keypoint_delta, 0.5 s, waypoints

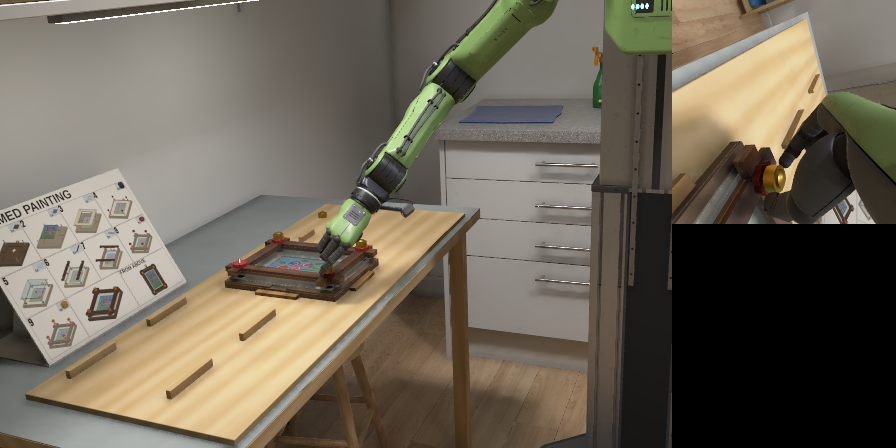R -58 567 1523, -56 81 20, -33 0 -94, 15, tips 14 25 124, 15 68 125, 7 42 72, -10 40 66. Base. Camera 648, -2 30 95, 100 7 0

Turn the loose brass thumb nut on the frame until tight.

R526521543433461422469460419t500499500i500499500m500501502r500500500 B500500500
